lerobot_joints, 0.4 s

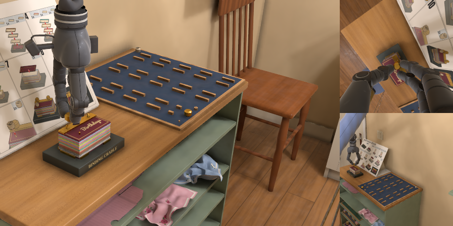R joints 129 -3 -129 100 -43 32 -121, 699 167 908, 0 1 -100, 70 -71 -1, 10, tips 0 -17 176, 15 18 178, -15 13 178. Torso joints 561. Camera 264 880 1346, 27 -84 -46, -94 -34 7
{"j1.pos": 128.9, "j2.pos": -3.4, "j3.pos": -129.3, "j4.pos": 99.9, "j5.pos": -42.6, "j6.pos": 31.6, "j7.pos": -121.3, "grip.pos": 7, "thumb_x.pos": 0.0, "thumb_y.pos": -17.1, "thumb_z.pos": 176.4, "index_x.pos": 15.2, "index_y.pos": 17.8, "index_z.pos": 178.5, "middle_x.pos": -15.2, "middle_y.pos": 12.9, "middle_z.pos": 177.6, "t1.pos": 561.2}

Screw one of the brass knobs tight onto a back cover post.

{"j1.pos": 128.2, "j2.pos": -3.9, "j3.pos": -129.5, "j4.pos": 99.2, "j5.pos": -42.5, "j6.pos": 31.3, "j7.pos": -121.3, "grip.pos": 0, "thumb_x.pos": 0.0, "thumb_y.pos": -14.2, "thumb_z.pos": 175.5, "index_x.pos": 15.2, "index_y.pos": 13.2, "index_z.pos": 177.1, "middle_x.pos": -15.2, "middle_y.pos": 12.8, "middle_z.pos": 177.6, "t1.pos": 561.2}
